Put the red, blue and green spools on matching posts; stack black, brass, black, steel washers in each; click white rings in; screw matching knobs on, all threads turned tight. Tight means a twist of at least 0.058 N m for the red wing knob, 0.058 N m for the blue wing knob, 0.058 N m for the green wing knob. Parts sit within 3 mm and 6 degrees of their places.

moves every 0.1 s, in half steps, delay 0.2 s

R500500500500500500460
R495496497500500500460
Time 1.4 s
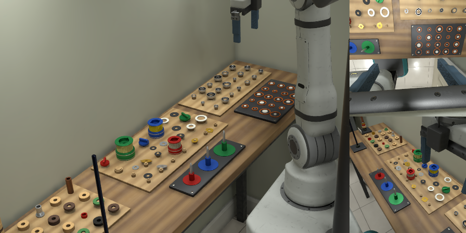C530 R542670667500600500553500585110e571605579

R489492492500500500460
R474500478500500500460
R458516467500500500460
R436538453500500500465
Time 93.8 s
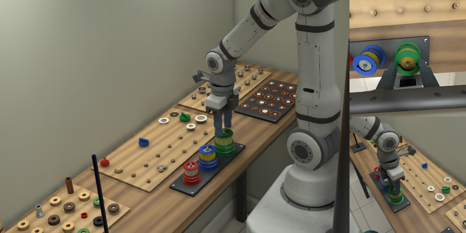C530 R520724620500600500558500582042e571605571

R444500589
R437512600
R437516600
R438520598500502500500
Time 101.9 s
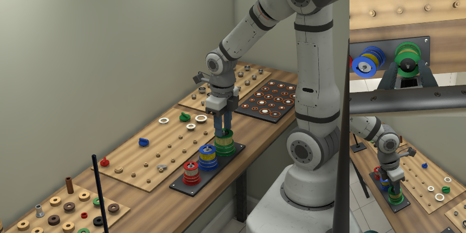C530 R520725619500600500559500581039e571605570

R406500469484552501500
R389518464482558500500
R383530461480562498500
R387538463478564498500
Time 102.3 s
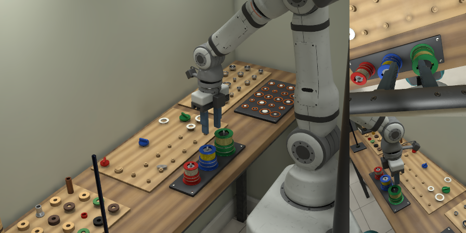C530 R508722615499600493577506563039e566605574

R393542464476564495500
R406540469477562493500
R423538475477558491500
R447530481480554490500
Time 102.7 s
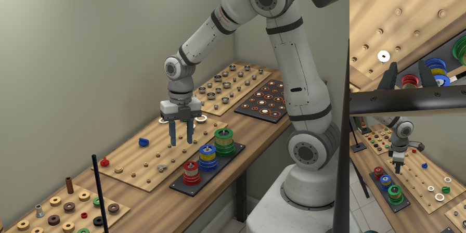C530 R484730606495597478598509519039e544611585

R469520490480550490500
R485510495485536493500
R496504499493518496500
hold
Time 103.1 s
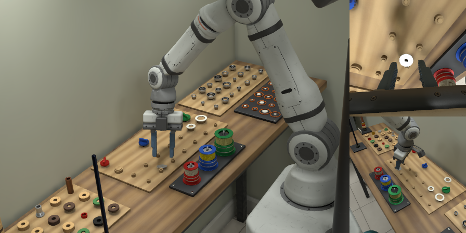C530 R474736603493594467598501482039e536615589

hold
R499510496504484501500
R498522491508472500500
R496526489506476499500
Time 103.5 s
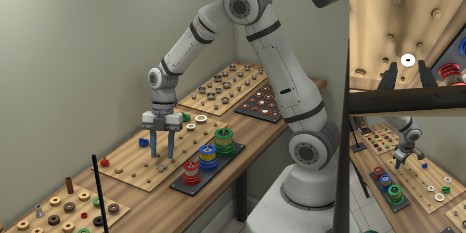C530 R474736603492594466598500478039e535616589

R500524492
R501518494500498500500
R501514494
R499508496
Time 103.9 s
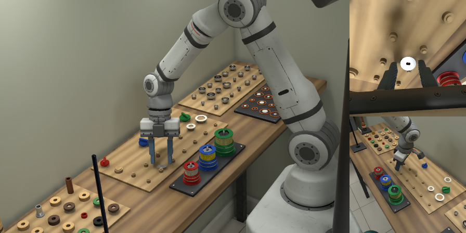C530 R473741601497595468600500491039e532618590

hold
hold
hold
R500498500500500500489
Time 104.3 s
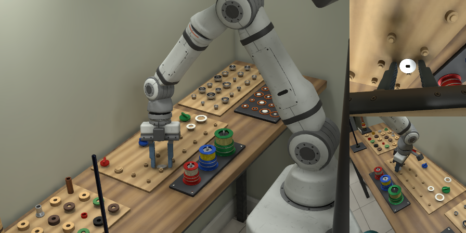C530 R473742601497595468600500491039e531618590

hold
hold
hold
R502490500
R502470500500500500497
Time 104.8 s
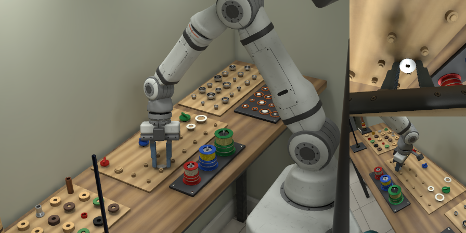C530 R473742601497595468600500491031e531618590

R509444504504490503500
R521422508509474508500
R547416518514460511500
R580424530516450513500
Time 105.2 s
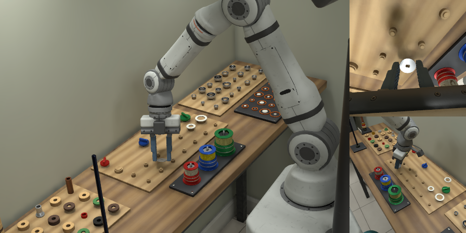C530 R475733601497595470600503499030e538614586

R606442540516442511500
R617460546518438510500
R621476547519436508500
R620488544519434508500
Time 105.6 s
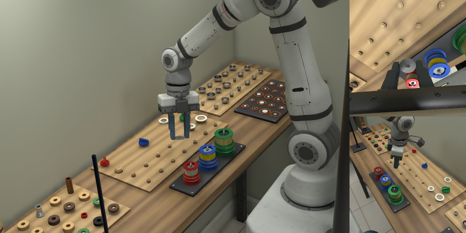C530 R494720608498598480593510536030e557607578

R608498540519436506500
R589506534520438504500
R562510525518442500500
R538510516515448499500
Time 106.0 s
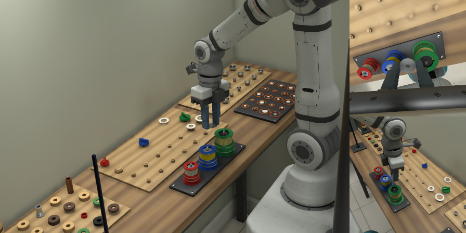C530 R513719616498600491571508570030e569605572

R519506508511462498500
R507502504506480499500
hold
hold
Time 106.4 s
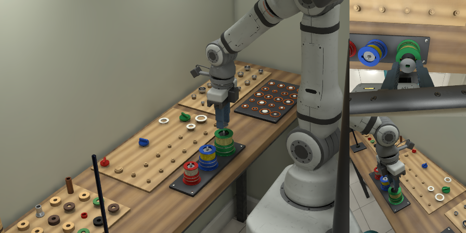C530 R520720619500600500545500589030e574604567

hold
R500508500500498500500
R500518500
R500530500500498500500
R498534500
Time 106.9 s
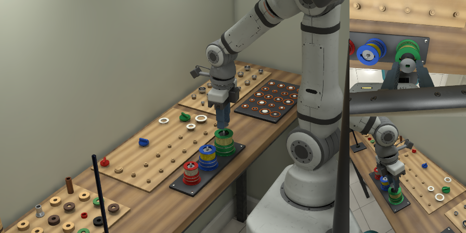C530 R520721618500600500544500590030e573605568

R500528500
R500516500
hold
hold
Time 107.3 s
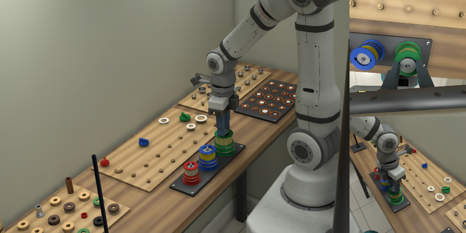C530 R520727618500600500544500590031e570605571

R500502500500500500507
hold
hold
hold
